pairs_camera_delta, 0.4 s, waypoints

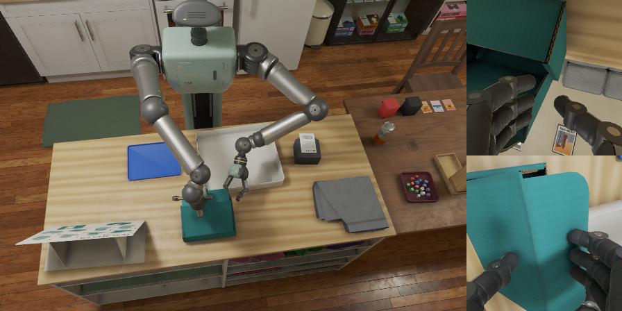R -136 199 1491, 4 27 96, -7 -96 28, 55, tips 0 -37 145, 23 35 146, 0 36 146, -23 36 147. L 3 184 1574, -19 98 -5, 97 19 15, 21, tips 0 20 145, 23 -18 147, 0 -18 147, -23 -20 146. Base. Camera 1584, 4 -49 -87

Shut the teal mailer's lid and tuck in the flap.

R: position x=-2 y=+2 z=+9 rotation rx=-3.8 ry=+0.5 rz=-0.6 grip=-1 thumb thumb_x=+0 thumb_y=+0 thumb_z=+0 index index_x=+0 index_y=-1 index_z=+0 middle middle_x=+0 middle_y=-1 middle_z=+0 ring ring_x=+0 ring_y=+0 ring_z=+0 | L: position x=+23 y=+9 z=+4 rotation rx=+11.7 ry=-1.1 rz=+1.4 grip=-1 thumb thumb_x=+0 thumb_y=-1 thumb_z=+0 index index_x=+0 index_y=+0 index_z=+0 middle middle_x=+0 middle_y=+0 middle_z=+0 ring ring_x=+0 ring_y=+3 ring_z=+0 | base forward=+0 left=+0 turn_left=+0.0
